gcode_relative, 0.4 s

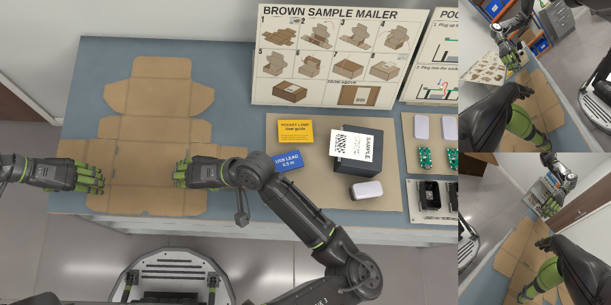R 373 -148 105, 12 12 -99, 2 99 13, 96, tips 15 -12 123, 21 106 124, 4 106 125, -13 107 122, -28 104 102. L 351 160 104, 0 -12 -99, 1 99 -12, 96, tips 15 12 123, 21 -106 124, 4 -106 125, -13 -107 122, -28 -104 102. Base. Camera 164 -228 1014, 31 1 -95, 3 -100 0

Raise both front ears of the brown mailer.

T1 G91 G1 X-22.5 Y-7.4 Z-2.6 A-0.2 B5.3 C0.8 S96.0
